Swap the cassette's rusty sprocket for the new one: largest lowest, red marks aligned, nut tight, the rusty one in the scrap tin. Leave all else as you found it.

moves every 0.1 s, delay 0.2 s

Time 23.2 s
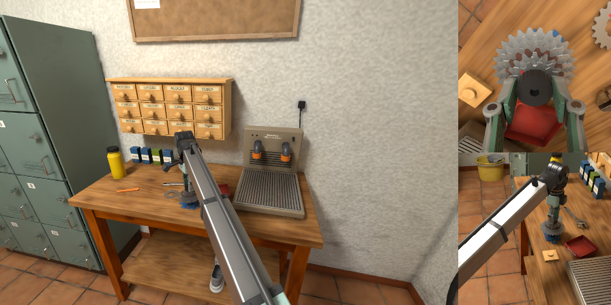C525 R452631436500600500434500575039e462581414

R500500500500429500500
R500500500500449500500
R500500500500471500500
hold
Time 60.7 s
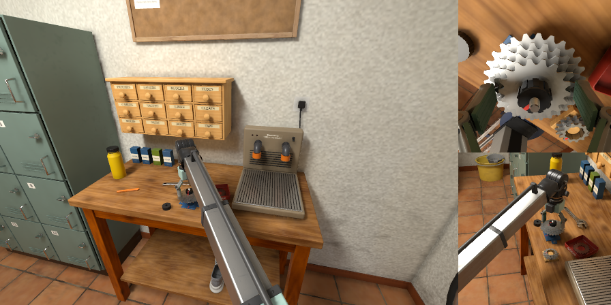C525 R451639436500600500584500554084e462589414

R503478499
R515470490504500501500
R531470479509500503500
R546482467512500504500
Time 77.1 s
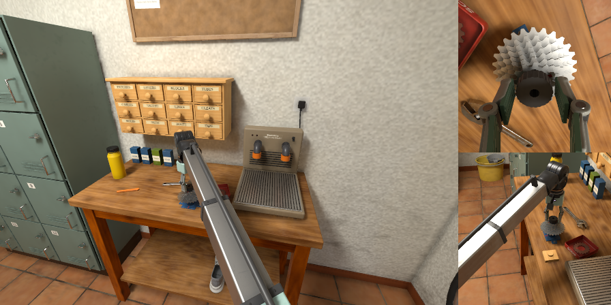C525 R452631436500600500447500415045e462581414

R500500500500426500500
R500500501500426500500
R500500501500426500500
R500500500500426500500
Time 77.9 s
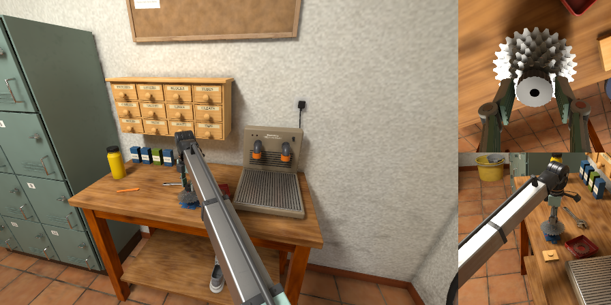C525 R452630436500600500583501444045e462581414

R500500500500426499500
R500500500500426500500
R500500500500426500500
R500500500500426500500
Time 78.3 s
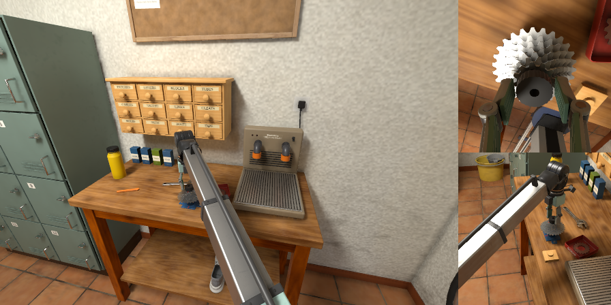C525 R452630436500600500594500533045e462581414

R500500500500426500500
R500500500500426500500
R500500500500426500500
R500500500500427500500
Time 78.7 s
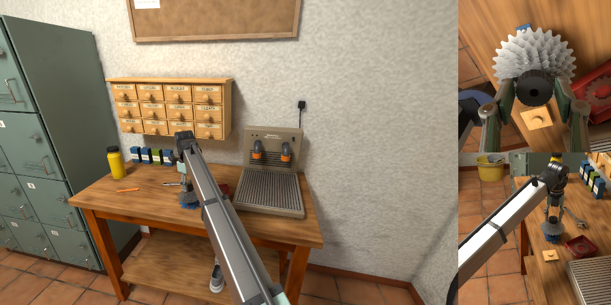C525 R452630436500600500539500592045e462581414

R500500500500427500500
R500500500500426500500
R500500500500426500500
R500500500500426500500
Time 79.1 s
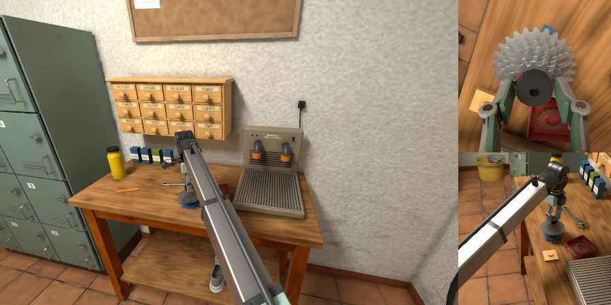C525 R452630436500600500460500592045e462581414

R500500500500426500500
R500500500500426500500
R500500500500430500500
R500500500500449500500
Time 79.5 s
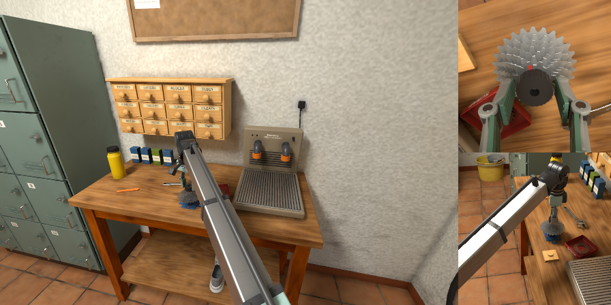C525 R452630436500600500405500532045e462581414

hold
hold
hold
R500500500500499500500
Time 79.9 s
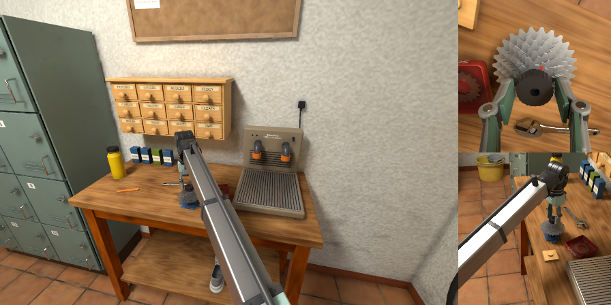C525 R452630436500600500402500479045e462581414

hold
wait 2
R500500500500502500460
R500500500500507500460
R500500500500527500460
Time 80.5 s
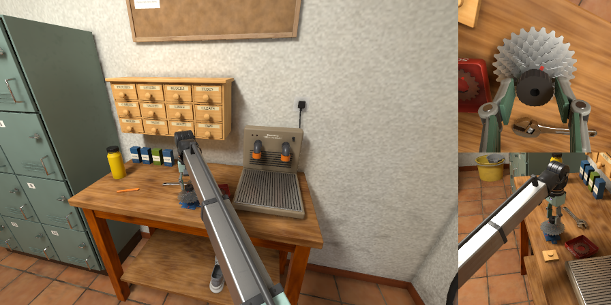C525 R452630436500600500403500477045e462581414

R500500500500548500461
R500500500500564500500
R500500500500571500500
R500500500500573500500
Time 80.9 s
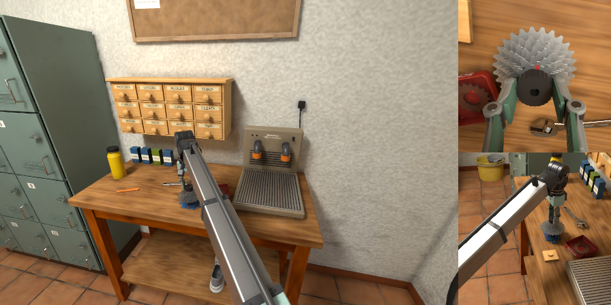C525 R452630436500600500400500510039e462581414

R500500500500574500500
R500500500500574500500
R500500500500575500500
R500500500500575500500
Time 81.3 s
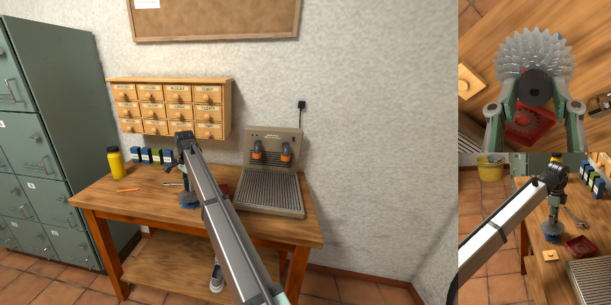C525 R452630436500600500439500579039e462581414

R500500500500575500500
R500500500500574500500
R500500500500574500500
R500500500500574500500
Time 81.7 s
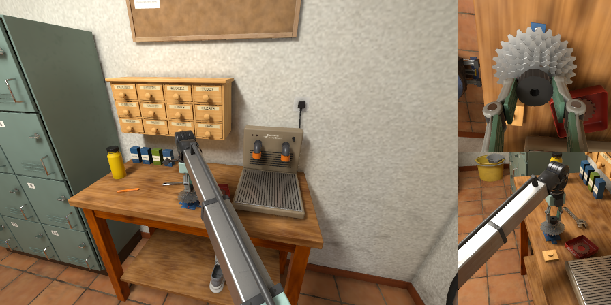C525 R452631436500600500517500599039e462581414

R500500500500575500500
R500500500500575500500
R500500500500575500500
R500500500500574500500
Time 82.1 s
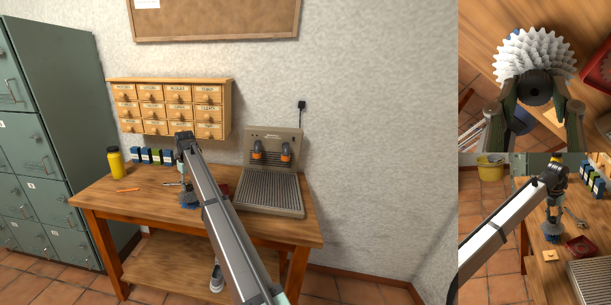C525 R452631436500600500584500554039e462581414

R500500500500574500500
R500500500500574500500
R500500500500575500500
R500500500500575500500
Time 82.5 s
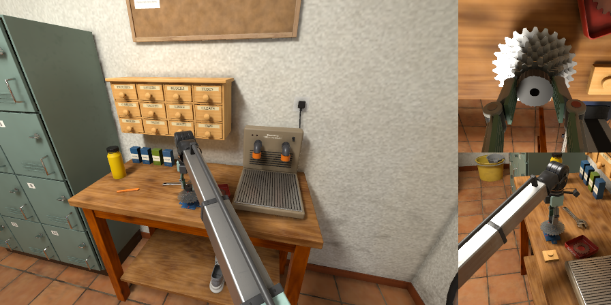C525 R452631436500600500599500484039e462581414

R500500500500575500500
R500500500500574500500
R500500500500574500500
R501500500500574500500
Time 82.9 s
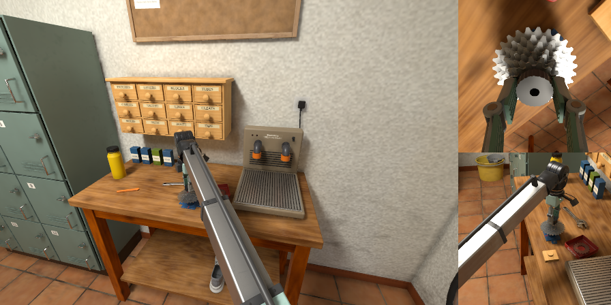C525 R451631436500600500546500411039e462581414

R501500500500574500500
R501500500500575500500
R500500500500571500500
R500500500500552500500
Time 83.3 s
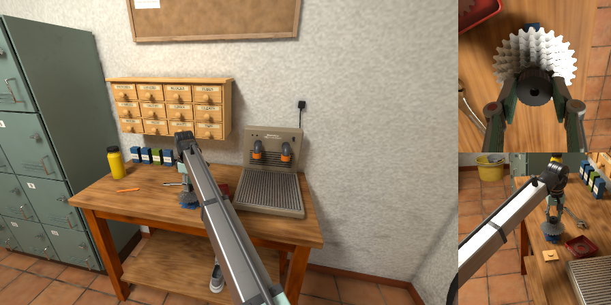C525 R451631436500600500476500403039e462581414

hold
hold
hold
hold
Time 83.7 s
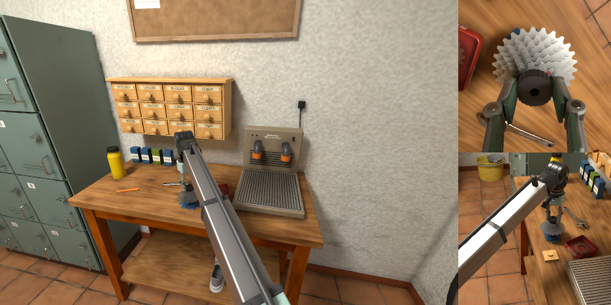C525 R451631436500600500422500438039e462581414

hold
R500500500500497500510
R500500500500490500507
R500500500500470500500
R500500500500450500500
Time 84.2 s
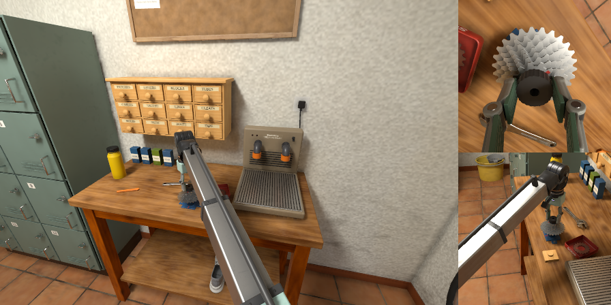C525 R451631436500600500421500438040e462581414

R500500500500435500500
R500500500500429500500
R500500500500427500500
R500500500500427500500
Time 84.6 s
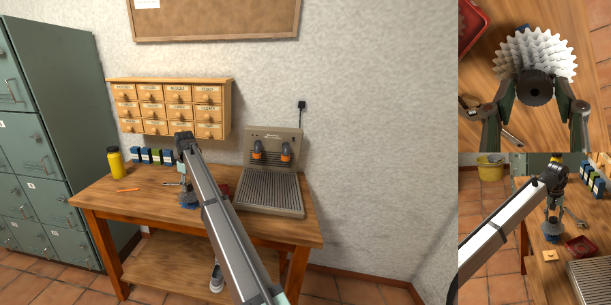C525 R451631436500600500456500410046e462581414

R500500500500426500500
R500500500500426500500
R500500500500426500500
R500500500500426500500
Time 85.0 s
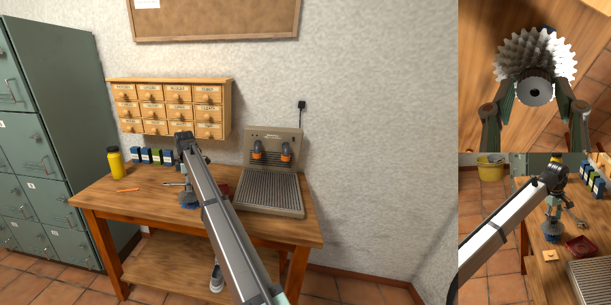C525 R451631436500600500535500406046e462581414

R500500500500426500500
R500500500500426500500
R500500500500426500500
R500500500500426500500
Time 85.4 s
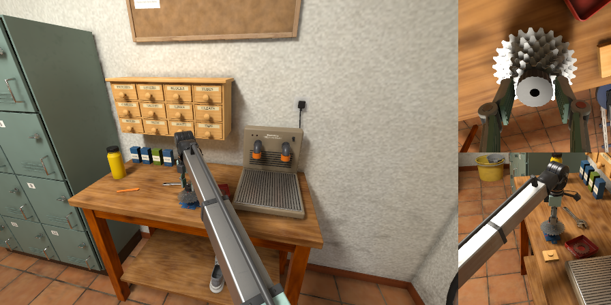C525 R451631436500600500588500453046e462581414

R500500500500426500500
R500500500500426500500
R500500500500426500500
R500500500500426499500
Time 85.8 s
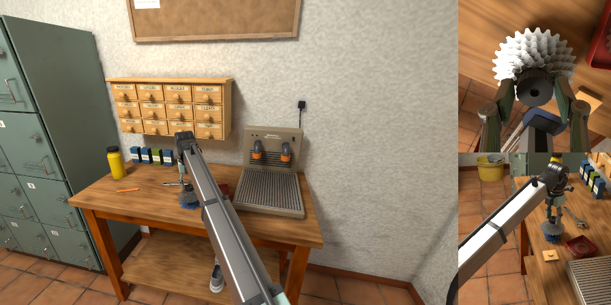C525 R451631436500600500590500543046e462581414

R500500500500427499500
R500500500500427500500
R500500500500426500500
R500500500500426500500
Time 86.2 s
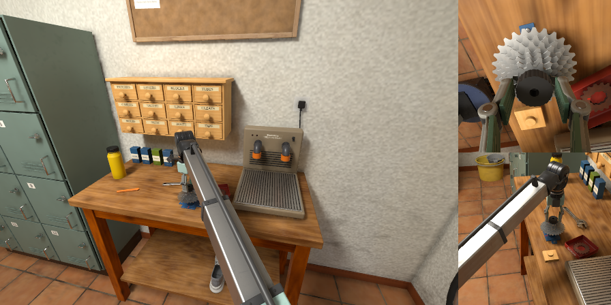C525 R452631436500600500530500595046e462581414

R500500500500426500500
R500500500500426500500
R500500500500426500500
R500500500500426500500
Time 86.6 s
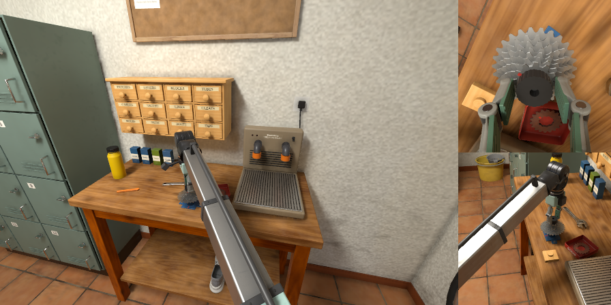C525 R451631436500600500450500587046e462581414

R500500500500426500500
R500500500500430500500
R500500500500449500500
hold
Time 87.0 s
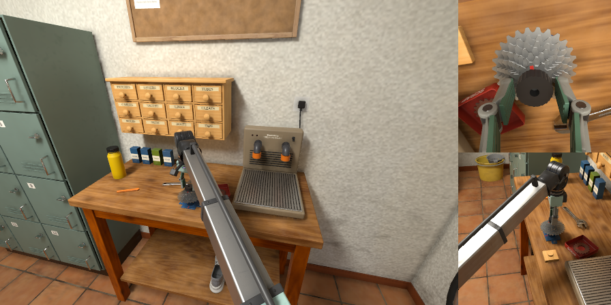C525 R452631436500600500402500522046e462581414

R500500500500489500500
hold
hold
hold
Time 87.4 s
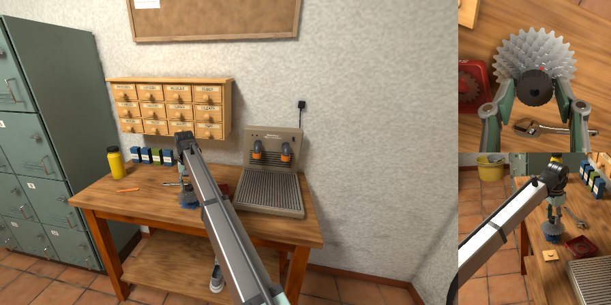C525 R451631436500600500402500478046e462581414

R500500500500502500460
R500500500500507500460
R500500500500526500460
R500500500500548500490
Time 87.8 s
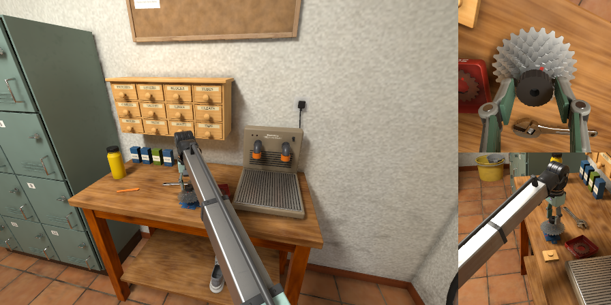C525 R452631436500600500403500478045e462581414

R500500500500564500490
R500500500500571500490
R500500500500573500500
R500500500500574500500
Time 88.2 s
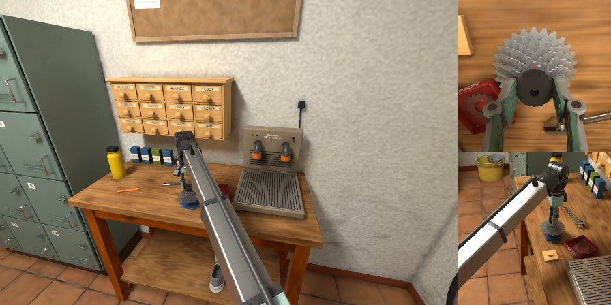C525 R452631436500600500402500519039e462581414

R500500500500575500500
R500500500500575500500
R500500500500575500500
R500500500500574500500
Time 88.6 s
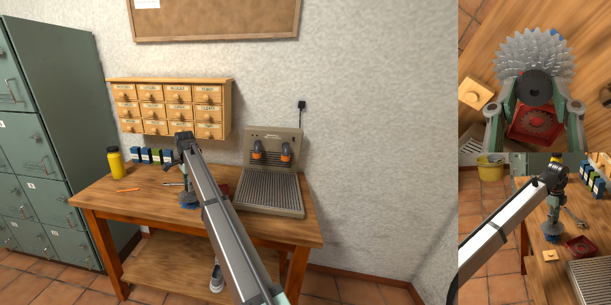C525 R452631436500600500456500590039e462581414

R500500500500574500500
R500500500500574500500
R500500500500575500500
R500500500500575500500
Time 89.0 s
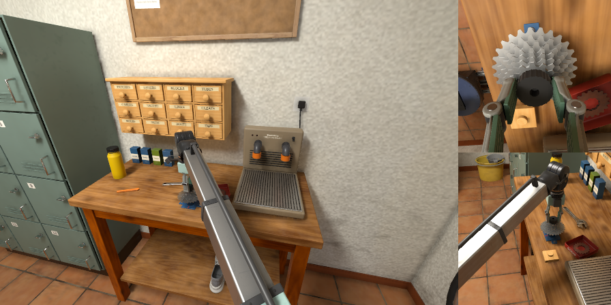C525 R452631436500600500527500596039e462581414

R500500500500575500500
R500500500500574500500
R500500500500574500500
R500500500500574500500
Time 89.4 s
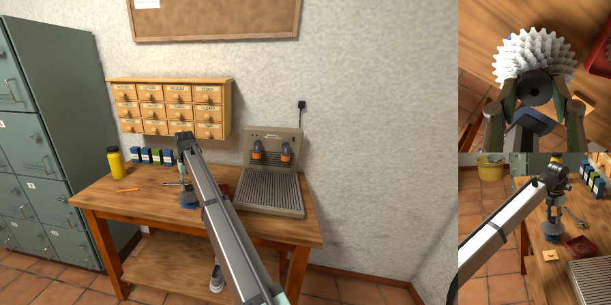C525 R452631436500600500594500535039e462581414

R500500500500575500500
R500500500500575500500
R500500500500575500500
R500500500500574500500
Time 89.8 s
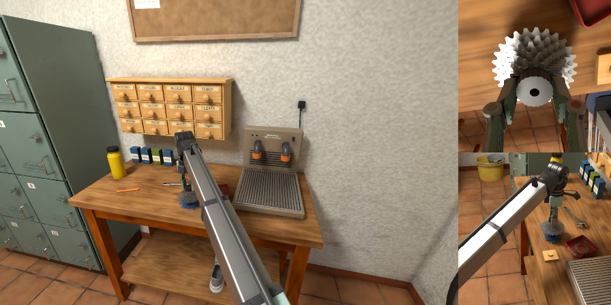C525 R452631436500600500593500464039e462581414

R500500500500574500500
R500500500500574500500
R500500500500575500500
R500500500500575500500
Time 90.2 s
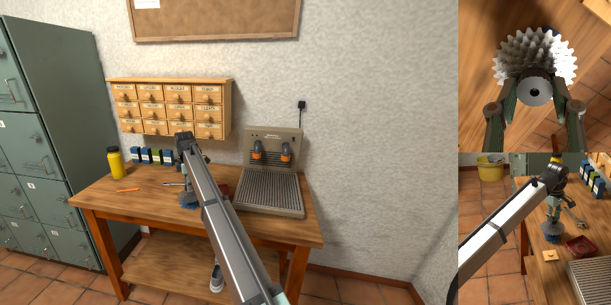C525 R451631436500600500537500407039e462581414

R500500500500575500500
R500500500500570500500
R500500500500551500500
R500500500500529500500
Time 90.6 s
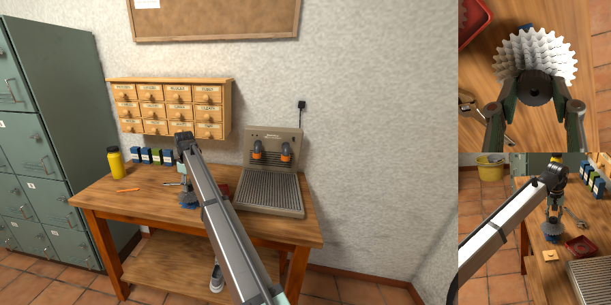C525 R451631436500600500447500415039e462581414

hold
hold
hold
hold
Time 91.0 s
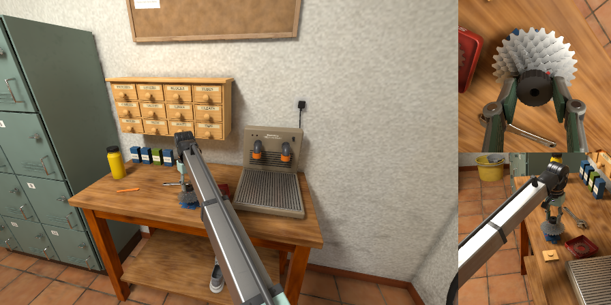C525 R451631436500600500421500439039e462581414

R500500500500496500510
R500500500500489500507
R500500500500470500500
R500500500500450500500
R500500500500436500500
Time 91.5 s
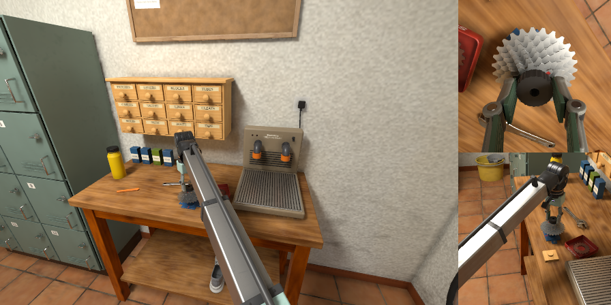C525 R451631436500600500423500436043e462581414

R500500500500429500500
R500500500500427500500
R500500500500426500500
R500500500500426500500
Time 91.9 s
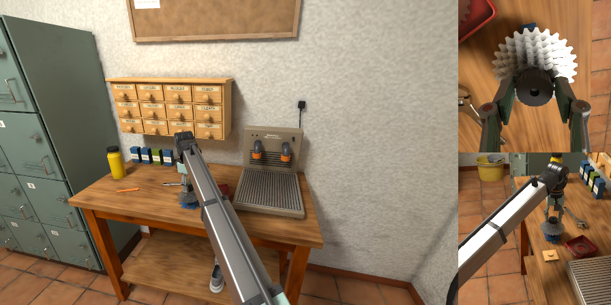C525 R451631436500600500474500403046e462581414

R500500500500426500500
R500500500500426500500
R500500500500426500500
R500500500500426500500
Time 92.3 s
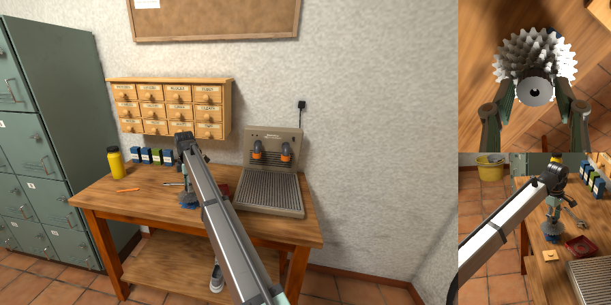C525 R451631436500600500554500416046e462581414

R500500500500426500500
R500500500500426500500
R500500500500426500500
R500500500500427499500
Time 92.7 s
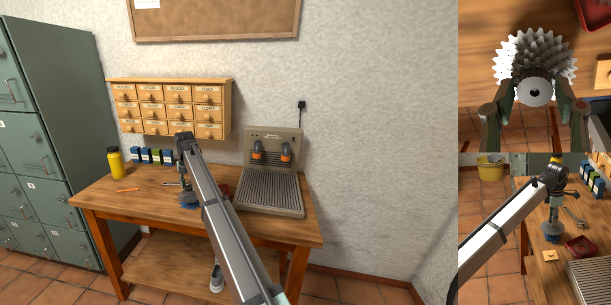C525 R451631436500600500596500472046e462581414

R500500500500427499500
R500500500500426500500
R500500500500426500500
R500500500500426500500
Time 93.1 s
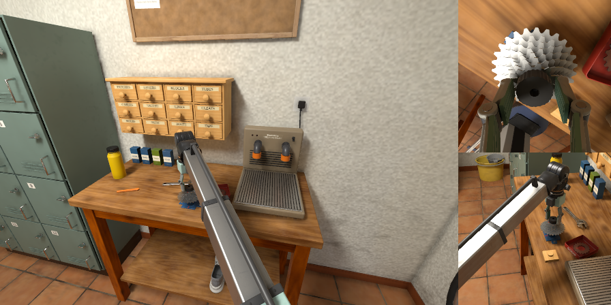C525 R451631436500600500580500560046e462581414

R500500500500426500500
R500499500500426500500
R500499500500426500500
R500500500500426500500
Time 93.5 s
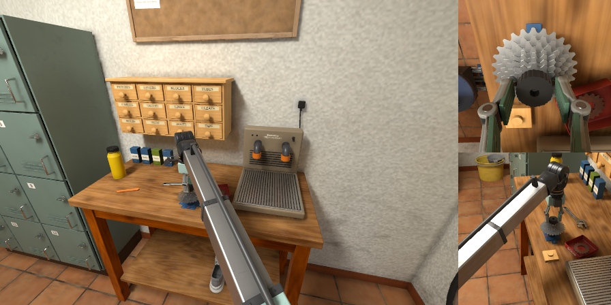C525 R451631436500600500510500600046e462581414

R500500500500426500500
R500500500500426500500
R500500500500426500500
R500500500500426500500
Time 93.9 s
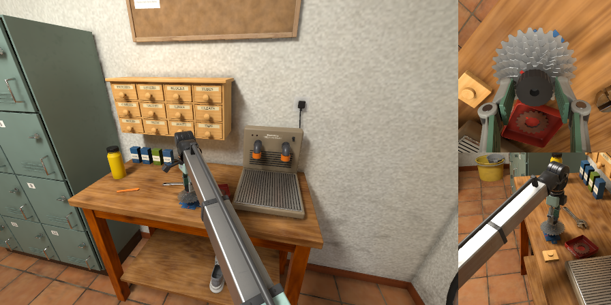C525 R451631436500600500433500575046e462581414

R500500500500430500500
R500500500500449500500
hold
hold
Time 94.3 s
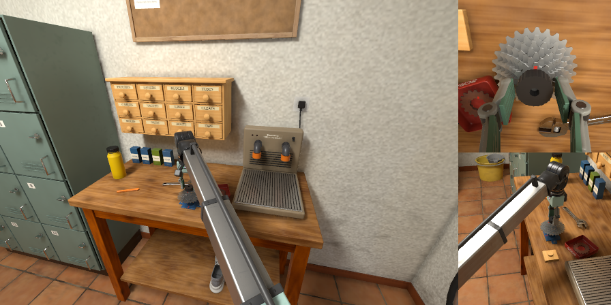C525 R451631436500600500400500502046e462581414

hold
hold
hold
R500500500500502500460
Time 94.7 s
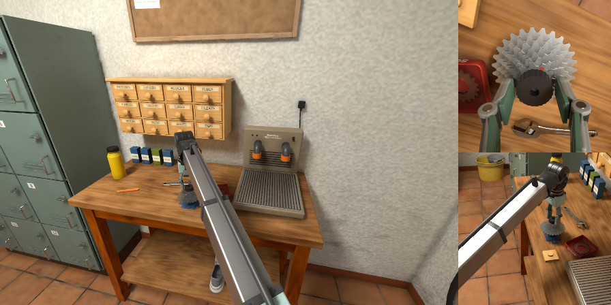C525 R451631436500600500403500478046e462581414

R500500500500507500460
R500500500500526500460
R500500500500547500490
R500500500500564500490
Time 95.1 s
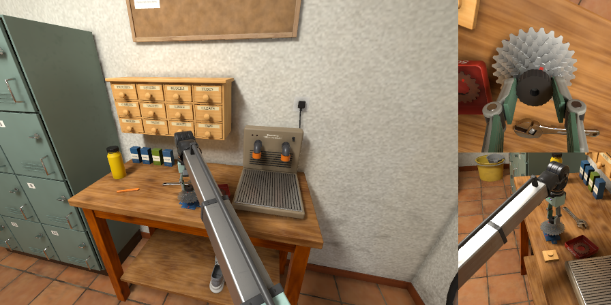C525 R452631436500600500402500482039e462581414

R500500500500571500490
R500500500500574500500
R500500500500574500500
R500500500500574500500
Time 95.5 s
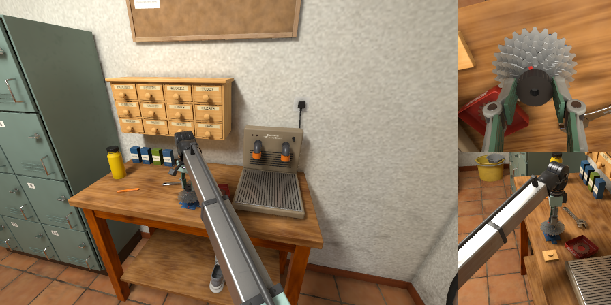C525 R452631436500600500412500547039e462581414

R500500500500574500500
R500500500500575500500
R500500500500575500500
R500500500500575500500
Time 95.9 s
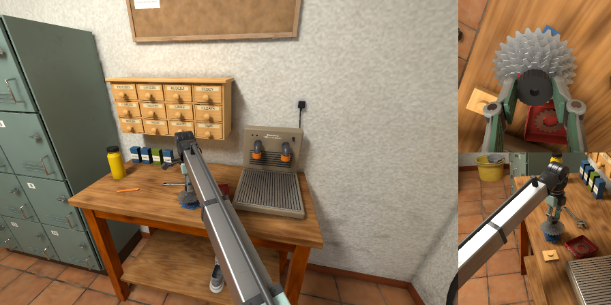C525 R452631436500600500475500597039e462581414

R500500500500574500500
R500500500500574500500
R500500500500574500500
R500500500500575500500
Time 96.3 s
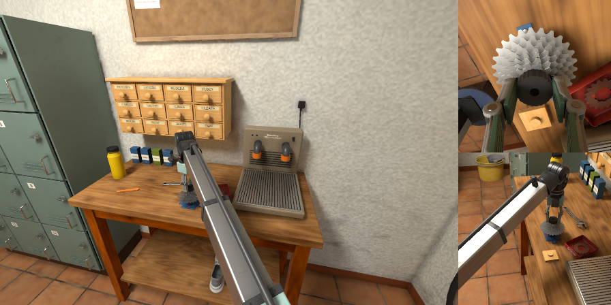C525 R452631436500600500555500583039e462581414

R500500500500575500500
R500500500500575500500
R500500500500574500500
R500500500500574500500
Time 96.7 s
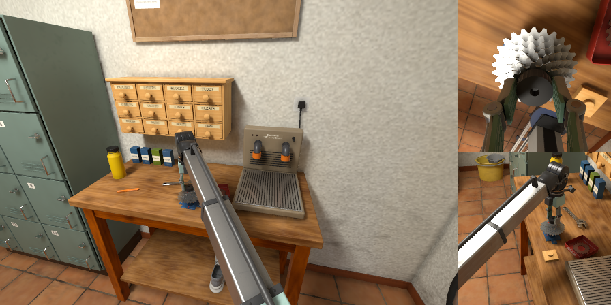C525 R452631436500600500597500525039e462581414

R500500500500574500500
R500500500500575500500
R500500500500575500500
R500500500500575500500
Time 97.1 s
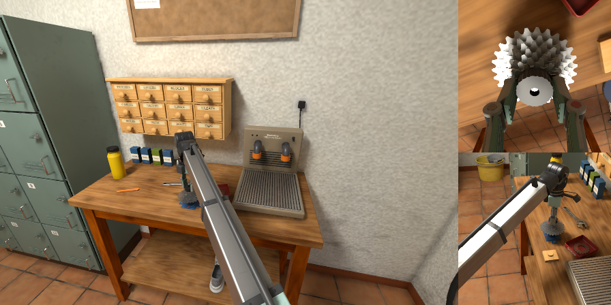C525 R452631436500600500578500438039e462581414

R500500500500574500500
R500500500500574500500
R500500500500574500500
R500500500500575500500
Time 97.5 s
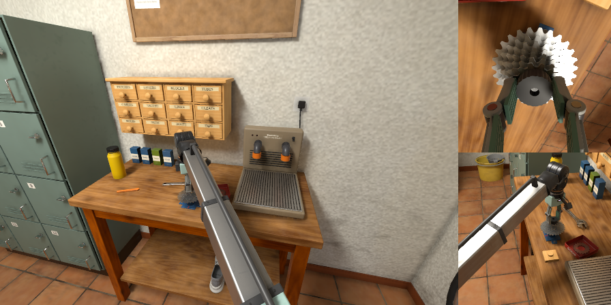C525 R451631436500600500506500400039e462582414

R500500500500571500500
R500500500500552500500
hold
hold
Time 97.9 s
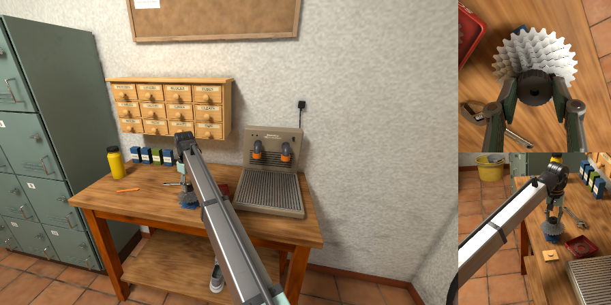C525 R451631436500600500432500427039e462582414

hold
hold
hold
R500500500500496500510
